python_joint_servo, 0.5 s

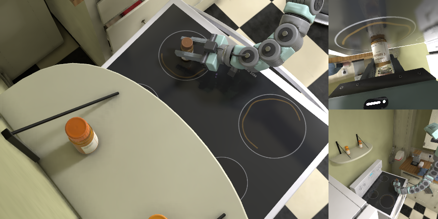R joints -6 5 -15 13 -102 -27 107, 599 -37 972, 43 -83 -35, 89 46 0, 42. Torso joints 530. Base. Camera 1080 513 2479, -18 -26 -95, -76 64 -3
arm.servo_j([-0.109, 0.086, -0.265, 0.226, -1.773, -0.477, 1.862])
arm.gripper.move(0.042)
torso.move(0.530)
base.move(0.000, 0.000, 0.000)

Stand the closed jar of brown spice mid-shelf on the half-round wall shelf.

arm.servo_j([-0.122, 0.078, -0.277, 0.251, -1.786, -0.477, 1.787])
arm.gripper.move(0.032)
